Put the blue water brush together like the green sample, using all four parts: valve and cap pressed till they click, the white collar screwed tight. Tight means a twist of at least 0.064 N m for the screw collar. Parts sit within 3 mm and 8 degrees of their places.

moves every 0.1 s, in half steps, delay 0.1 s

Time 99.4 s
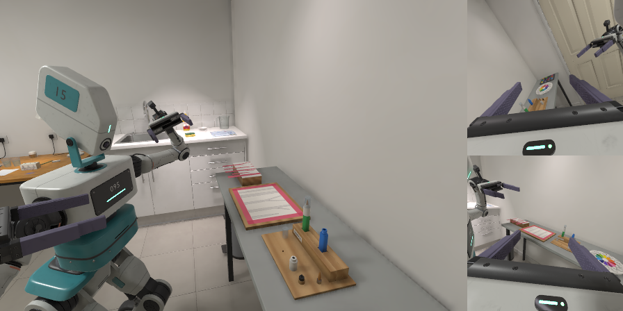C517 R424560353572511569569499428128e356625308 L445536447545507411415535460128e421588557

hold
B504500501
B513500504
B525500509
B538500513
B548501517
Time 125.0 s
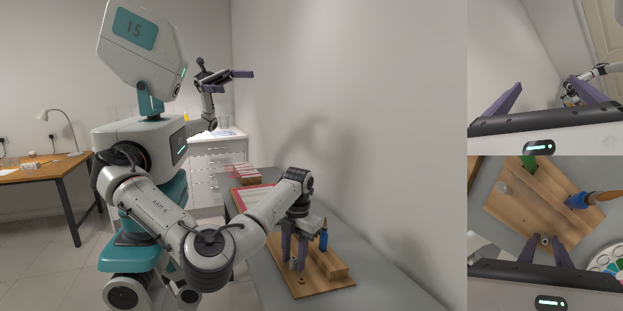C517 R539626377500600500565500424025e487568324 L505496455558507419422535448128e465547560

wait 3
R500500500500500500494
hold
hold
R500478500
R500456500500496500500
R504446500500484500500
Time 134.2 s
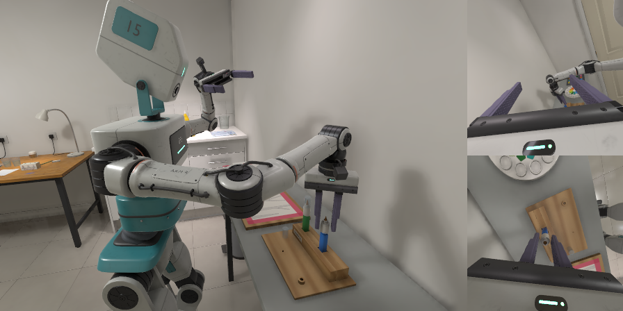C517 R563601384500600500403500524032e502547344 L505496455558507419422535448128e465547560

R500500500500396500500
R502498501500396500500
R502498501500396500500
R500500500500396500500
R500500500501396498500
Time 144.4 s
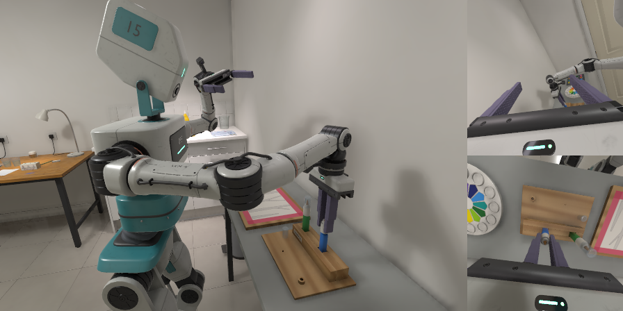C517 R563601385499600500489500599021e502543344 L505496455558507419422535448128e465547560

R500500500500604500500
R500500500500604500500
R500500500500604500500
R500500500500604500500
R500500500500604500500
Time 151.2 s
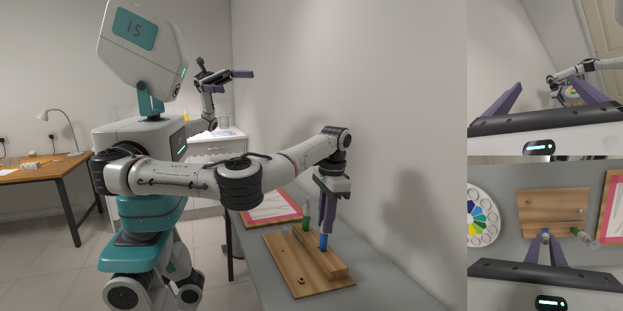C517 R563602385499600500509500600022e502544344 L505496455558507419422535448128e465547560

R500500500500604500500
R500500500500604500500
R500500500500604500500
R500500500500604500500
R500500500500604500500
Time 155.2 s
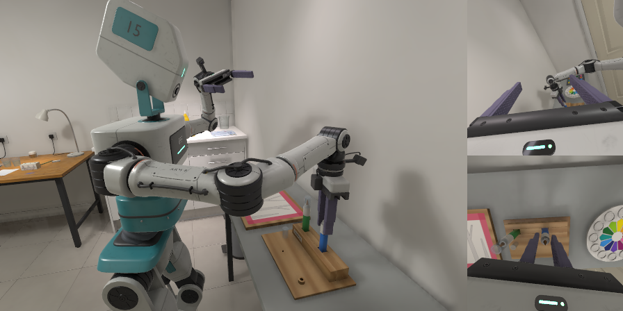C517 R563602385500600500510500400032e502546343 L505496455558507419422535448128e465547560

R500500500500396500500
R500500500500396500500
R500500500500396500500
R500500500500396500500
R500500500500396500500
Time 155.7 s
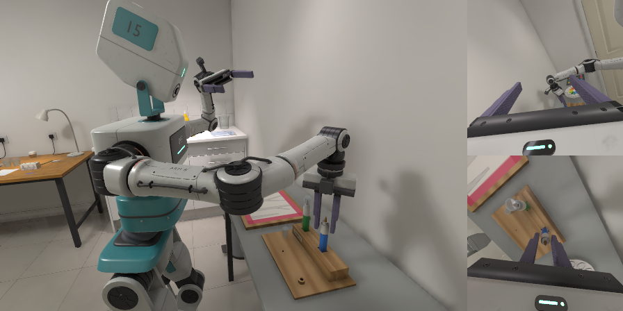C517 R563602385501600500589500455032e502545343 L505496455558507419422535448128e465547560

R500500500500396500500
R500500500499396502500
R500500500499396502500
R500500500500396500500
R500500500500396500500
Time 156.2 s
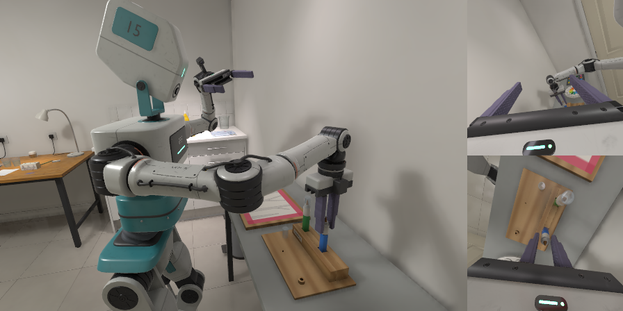C517 R563602385500600500586500551032e502544343 L505496455558507419422535448128e465547560

R500500500500396500500
R500500500500396500500
R500500500499394502500
R500500500499402502483
R500500500500438500500
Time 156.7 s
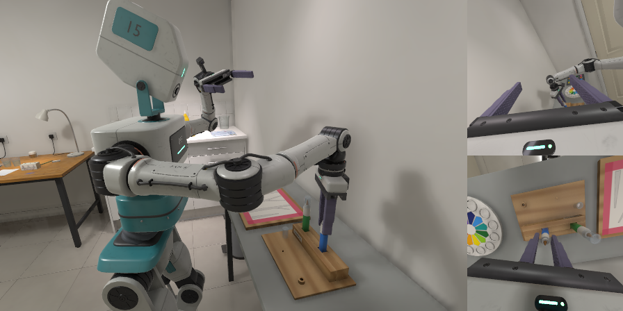C517 R563602385499600500503500600032e502544344 L505496455558507419422535448128e465547560

R500500500500476500500
hold
hold
hold
hold
R500500500500546500490
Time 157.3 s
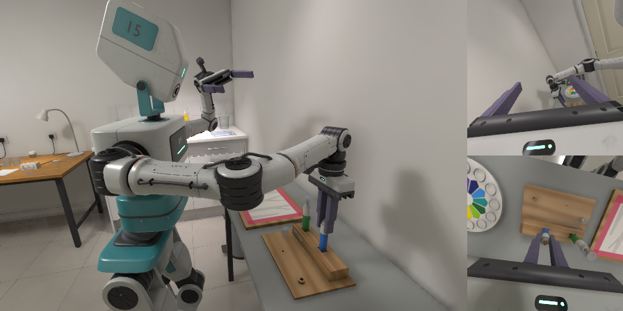C517 R563602385499600500475500597022e502544344 L505496455558507419422535448128e465547560

R500500500500592500500
R500500500501606498500
R500500500501606498500
R500500500500606500500
R500500500500606500500
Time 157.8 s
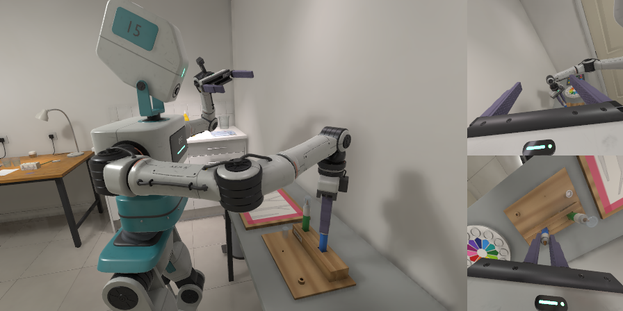C517 R563602385499600500557500582022e502544343 L505496455558507419422535448128e465547560

R500500500500606500500
R500500500500608500500
R500500500500608500500
R500500500500606500500
R501500498500606500500
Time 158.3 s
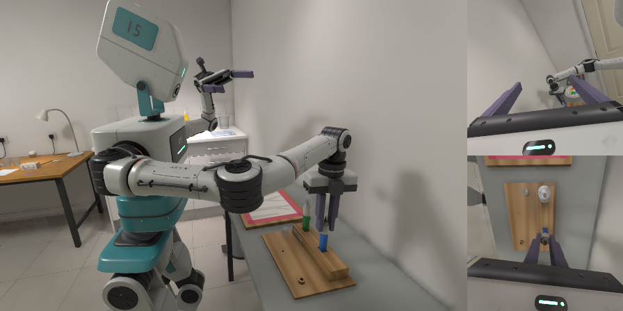C517 R563602385500600501600500494022e502545343 L505496455558507419422535448128e465547560

R501500498498606499500
R500500500498608499500
R500500500500608500500
R501500498500606500500
R500500500500606500500
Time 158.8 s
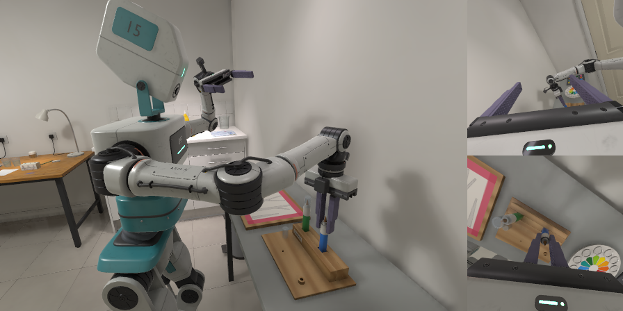C517 R564602385500600501546500411022e502545343 L505496455558507419422535448128e465547560

R500500500498608499500
R500500500498608499500
R498500499500606500500
R498500499500606500500
R500500500500608500500
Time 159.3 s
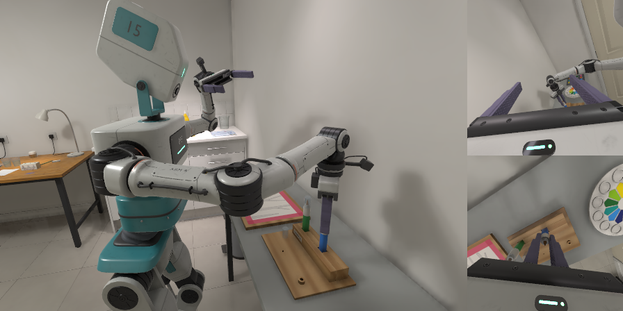C517 R563602385501600500440500420022e502546343 L505496455558507419422535448128e465547560

R500500500499604502500
R500500500500592500500
R500500500500578500500
R500500500502572501500
R500500500500572500500
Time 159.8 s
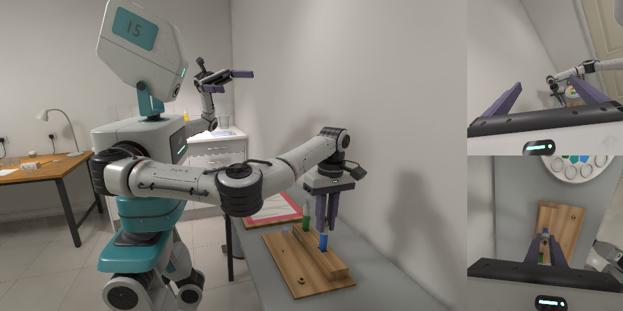C517 R563602385500600499401500485022e502547344 L505496455558507419422535448128e465547560

R500500500500574500500
R500500500500574500500
R500500500500574500500
R500500500500570500500
R500500500500542500500
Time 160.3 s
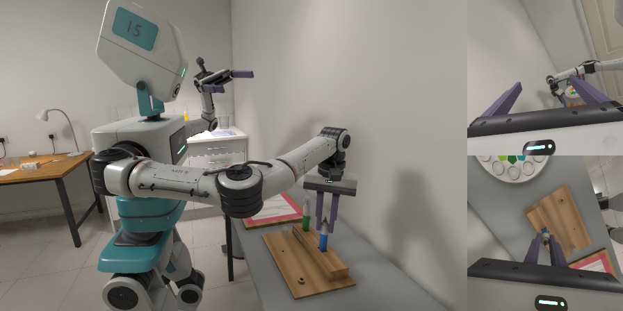C517 R563602385500600500414500550022e502547344 L505496455558507419422535448128e465547560

R500500500500516500500
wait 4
R498500499
hold
hold
R498500499499504502516
hold
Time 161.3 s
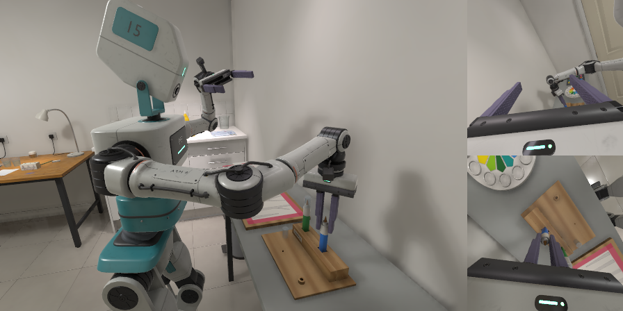C517 R563602385500600500420500560021e502548344 L505496455558507419422535448128e465547560

R498500499500502500500
hold
hold
hold
hold
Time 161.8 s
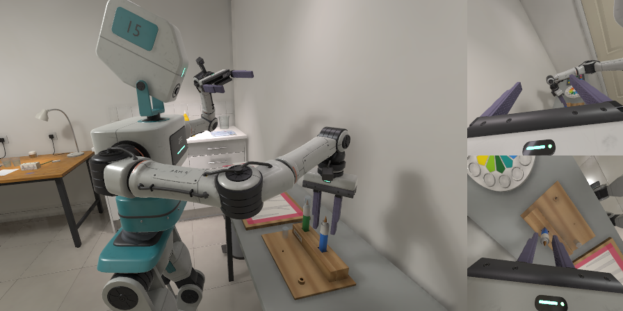C517 R563602384500600500421500561037e502548344 L505496455558507419422535448128e465547560

hold
R500500500500454500500
R500500500500408500500
R500500500500394500500
R500500500500392500500
R500498500500392500500
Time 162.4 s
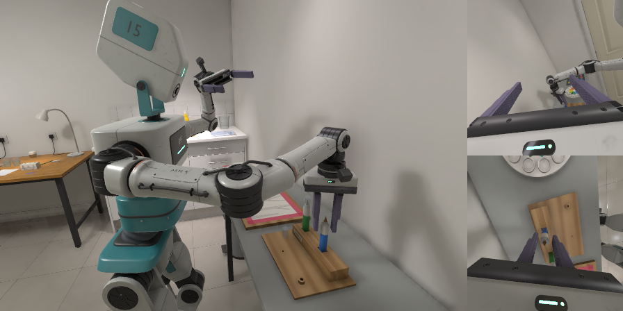C517 R563602385500600500401500510037e502547344 L505496455558507419422535448128e465547560

R502498501500392500500
R502500501500392500500
R500502500500394500500
R500500500500394500500
R500496500500400500500
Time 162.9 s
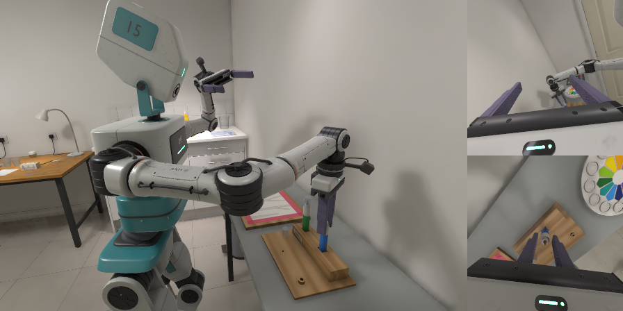C517 R563602385500600499441500420037e502546344 L505496455558507419422535448128e465547560

R500476500500438500500
R500456500501478498500
R497444501502492492500
R489444504500490485500
R472460509501486478500
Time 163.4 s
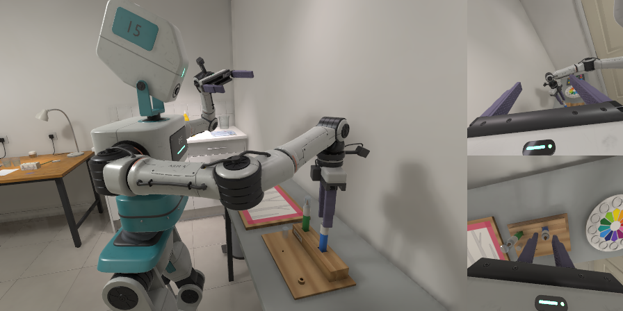C517 R563594385503600500487501401037e501542342 L505496455558507419422535448128e465547560

R451482515503484475500
R442498521504482473500e463524432
R442508526504480473500
R450520532504480473500
R460530539503482475500
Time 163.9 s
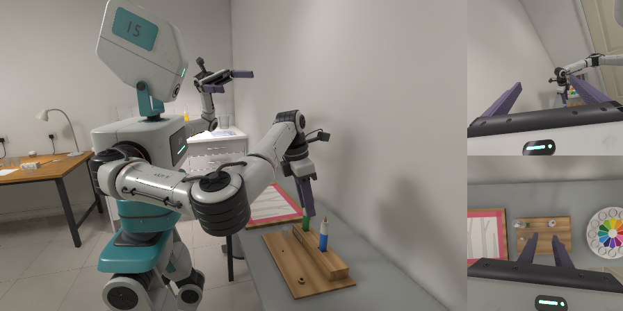C517 R549589390530595506506504400037e491546323 L505496455558507419422535448128e465547560

R473542545503482475500
R486550549504480473500
R490552550505480471500
R492552551505480471500
R492554551504480473500
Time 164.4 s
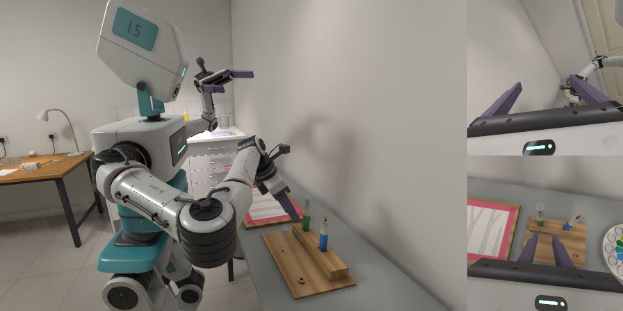C517 R544600402551585515523503403037e488554321 L505496455558507419422535448128e465547560

R490554546502482477500
R492546532502490486500
R495536515
R500520504
R500506500500500500500
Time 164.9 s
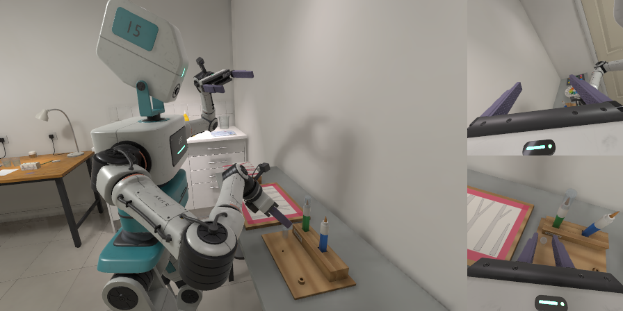C517 R541614412562575523535500406037e487564322 L505496455558507419422535448128e465547560

hold
hold
hold
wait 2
R505516503
R509534504e501510507
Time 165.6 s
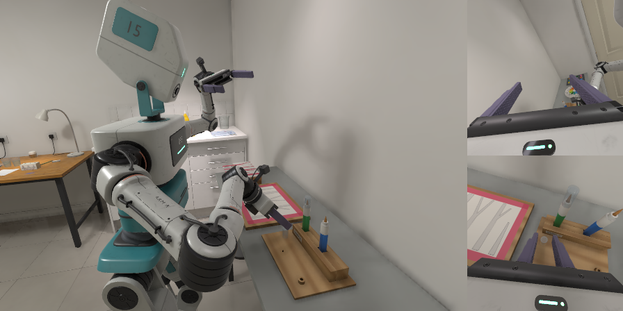C517 R542615412562575523535500406037e487565322 L505496455558507419422535448128e465547560

R507540503
R505536504
R504530502
R504520502
R502510501
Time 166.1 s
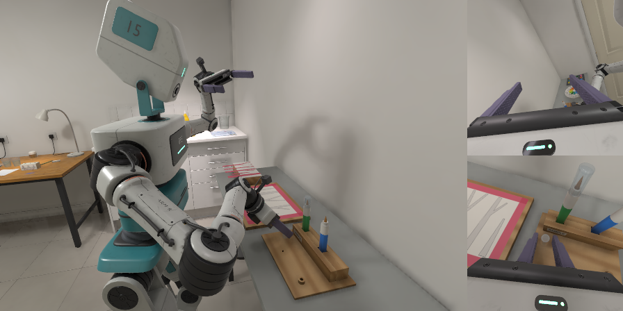C517 R543624413562575523535500406037e487569324 L505496455558507419422535448128e465547560

hold
hold
R500500500500500500462
hold
hold
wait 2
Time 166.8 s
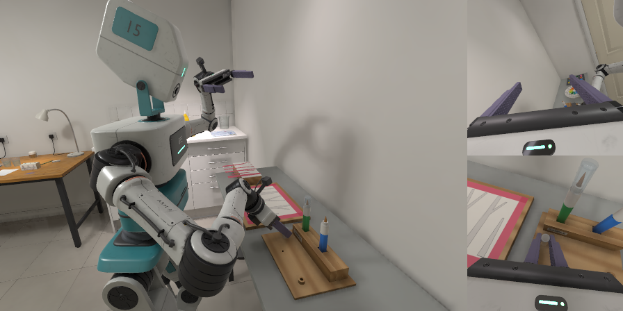C517 R543625413562575523535500406021e486570324 L505496455558507419422535448128e465547560

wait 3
R501478498
R502454496
R503436488500506500500
R506424477500512500500e508460493
R512424459500514500500e500454485
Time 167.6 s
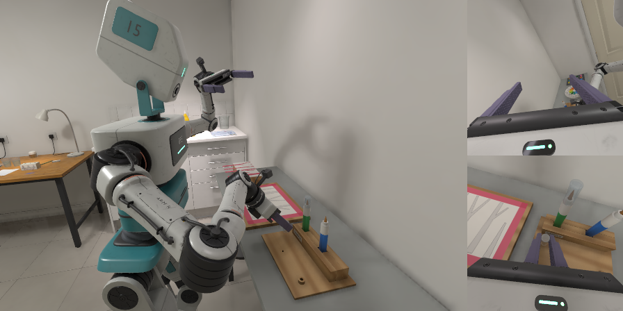C517 R544616412563575522533500406020e487566323 L505496455558507419422535448128e465547560

R517430444500514500500
R521434430500516500500
R522434424500518500500
R521434426499518502500
R519440431498514499500
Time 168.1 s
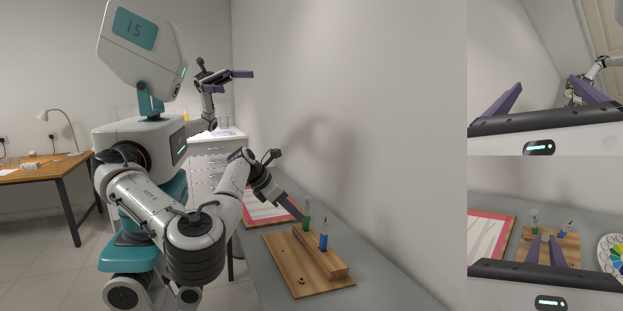C517 R549594393565575512517501402020e482553314 L505496455558507419422535448128e465547560

R516454448498510499500
R511470467
R505486485500502500500
hold
hold
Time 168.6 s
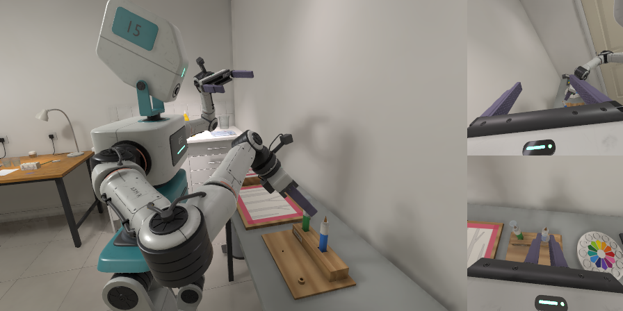C517 R552585383566575508511500401020e479550311 L505496455558507419422535448128e465547560

hold
hold
R500500500
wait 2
R515500500501500487500
R530500503503500475500e491512496
R535500505504500469500e488518492
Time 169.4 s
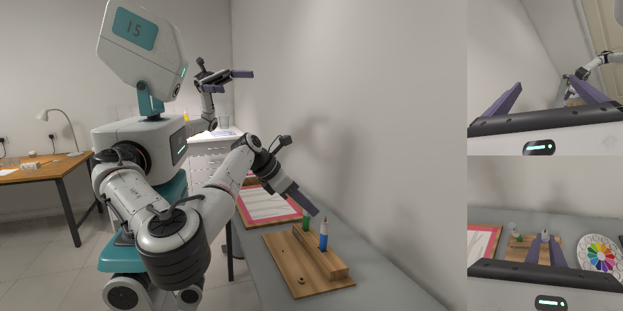C517 R555585384573568508511500401020e478551310 L505496455558507419422535448128e465547560

R536498503504500467500e487526494
R531502504504500469500e490528498
R525508503502500472500
R514518502501500483500
R504526502
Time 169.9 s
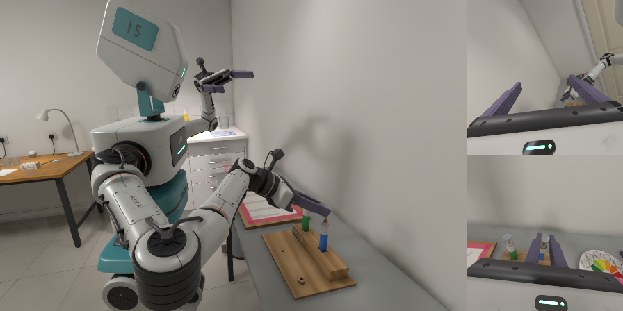C517 R563587385587548509511500401020e476557309 L505496455558507419422535448128e465547560

R500522500
R500514500
hold
R503502499
R504500500
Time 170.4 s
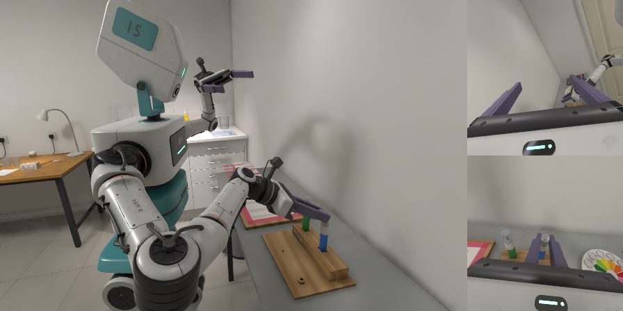C517 R563591385588547509511500401020e475560309 L505496455558507419422535448128e465547560

R506500501
R506500501
R504500500501500503500
R506504501498500508500
R506508501498500514500
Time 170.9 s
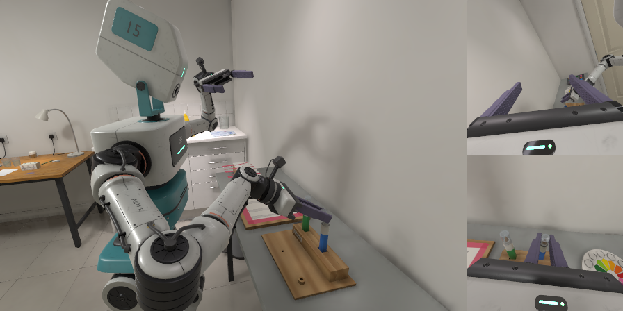C517 R564591385587549509511500401020e475560310 L505496455558507419422535448128e465547560

R506510501498500523500
R506510501498500532500
R504510502497500536500
R502510501496500533500
R498508499497500521500e517482515
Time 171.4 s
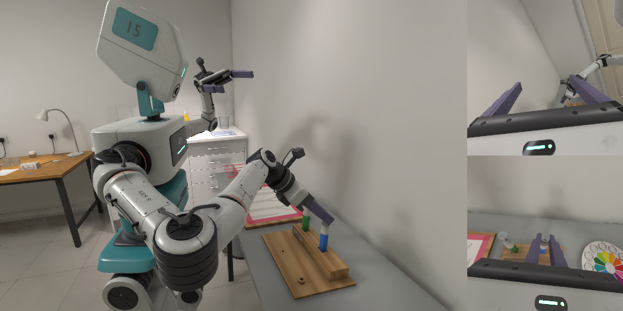C517 R565593385571570508511500401020e482555314 L505496455558507419422535447128e465547560

Re504488502
hold
R500506500
hold
R500512500499500502500
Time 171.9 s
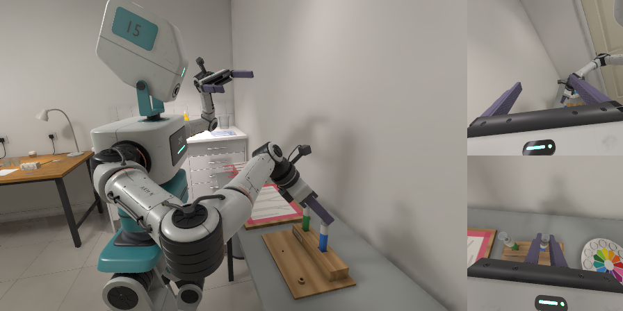C517 R565593385566574507511500401020e484552315 L505496455558507419422535448128e465547560

R498520499500500504500
R498526499
R497532497499500506500
R498538499
R498544499499500506500
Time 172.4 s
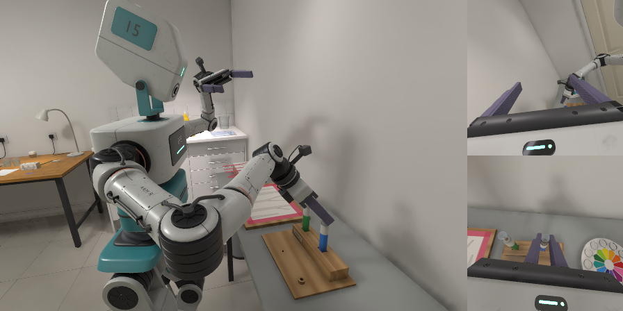C517 R565594385566575507511500401020e484552316 L505495455558507419422535448128e465547560

R498546499498500508500
hold
hold
hold
R499530497500500504500
R499516497501500503500
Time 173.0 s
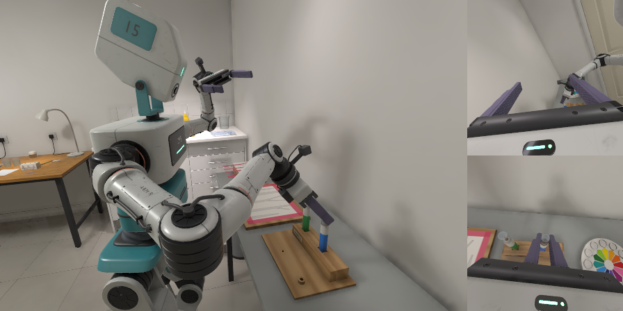C517 R565594385566574507511500401020e484552316 L505496455558507419422535448128e465547560

R501508498
R500502500500500500517
R500500500
hold
hold
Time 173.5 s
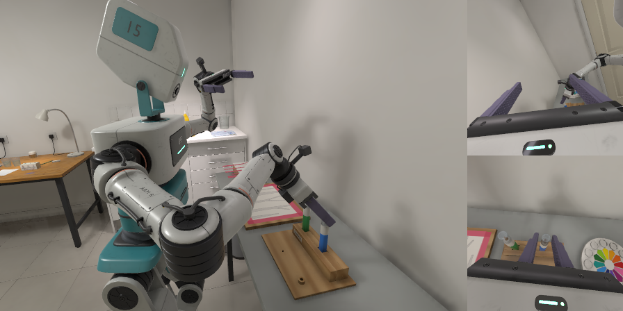C517 R565594385566575507511500401037e484552315 L505496455558507419422535448128e465547560

hold
hold
hold
hold
hold
R481496498
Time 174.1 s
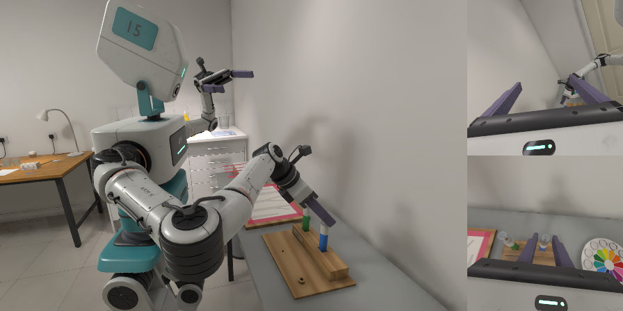C517 R565594385566575507511500401037e484552315 L505496455558507419422535448128e465547560

R460488495500500500540
R442472493500500500540
R430460494500500500540
R433454493499500502540
R442452493499500502540
